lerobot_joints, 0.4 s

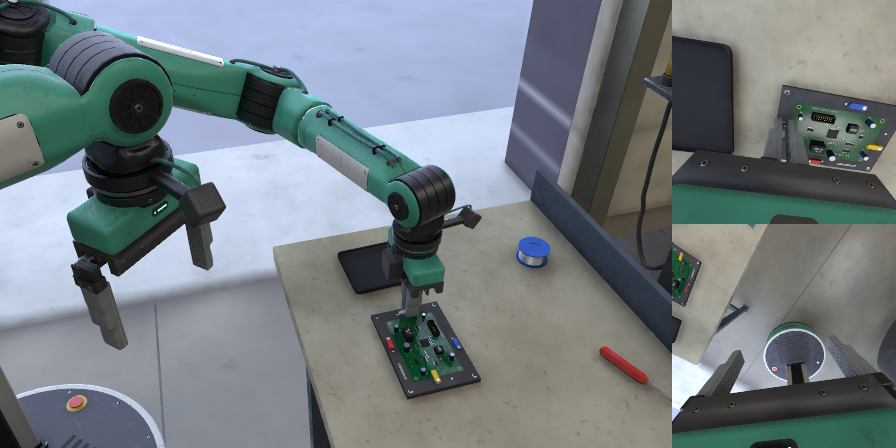R joints 108 17 -94 89 -73 92 -108, 577 -3 1124, 0 0 -100, 0 -100 0, 110. L joints 60 42 -61 73 67 -92 -110, 690 363 842, -1 0 -100, 71 -71 -1, 6. Torso joints 639. Camera 936 -293 1532, -40 69 -61, 87 49 -1
{"right_j1.pos": 108.2, "right_j2.pos": 17.1, "right_j3.pos": -94.1, "right_j4.pos": 89.3, "right_j5.pos": -72.8, "right_j6.pos": 91.5, "right_j7.pos": -108.2, "right_grip.pos": 100, "left_j1.pos": 60.3, "left_j2.pos": 41.5, "left_j3.pos": -60.6, "left_j4.pos": 72.5, "left_j5.pos": 66.5, "left_j6.pos": -91.5, "left_j7.pos": -110.0, "left_grip.pos": 6, "t1.pos": 639.4}

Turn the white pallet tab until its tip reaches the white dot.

{"right_j1.pos": 108.2, "right_j2.pos": 17.1, "right_j3.pos": -94.1, "right_j4.pos": 89.4, "right_j5.pos": -72.8, "right_j6.pos": 91.5, "right_j7.pos": -108.1, "right_grip.pos": 100, "left_j1.pos": 60.2, "left_j2.pos": 41.4, "left_j3.pos": -60.6, "left_j4.pos": 72.3, "left_j5.pos": 66.5, "left_j6.pos": -91.5, "left_j7.pos": -110.0, "left_grip.pos": 18, "t1.pos": 639.3}
